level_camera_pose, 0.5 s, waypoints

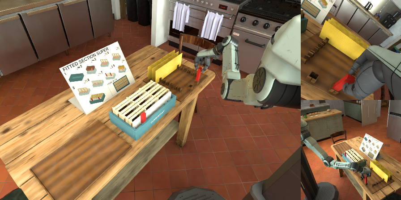R 350 735 1082, -3 100 2, -72 -3 69, 14, tips 19 33 148, 21 79 150, 8 52 90, -13 48 79. Base. Camera 871, 2 69 72, 100 -2 0
R588684520497600502428497569014t500500500i500500500m500500500r500500500 B500500500

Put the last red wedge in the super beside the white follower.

R588684520497600502428497569001t500508500i501490500m500500499r500500499
